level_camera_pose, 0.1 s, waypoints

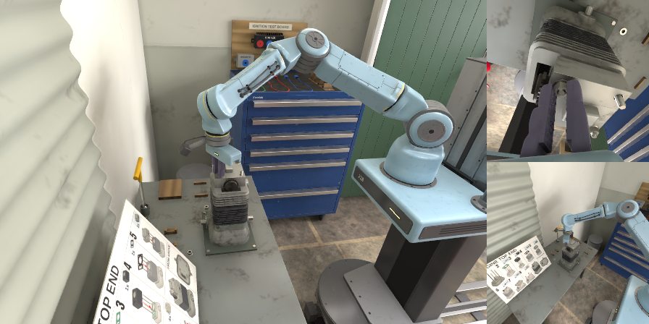R -52 437 687, 0 100 0, -66 0 75, 12. Camera 691, 2 51 86, 100 -5 0
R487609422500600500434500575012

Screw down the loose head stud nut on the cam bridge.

R488609422500600500474500597000
